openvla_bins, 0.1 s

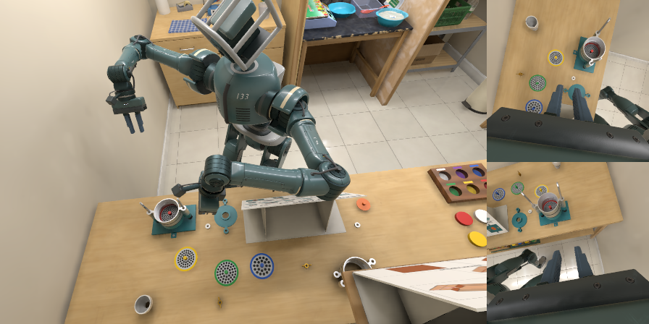R -424 -129 917, 10 89 44, -99 12 -2, 26. L -125 137 703, -31 56 77, -10 -82 56, 20. Base. Camera 983, -6 -56 -83

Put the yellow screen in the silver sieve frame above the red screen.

128 128 128 128 128 128 61 145 138 120 126 118 125 46 128 128 128
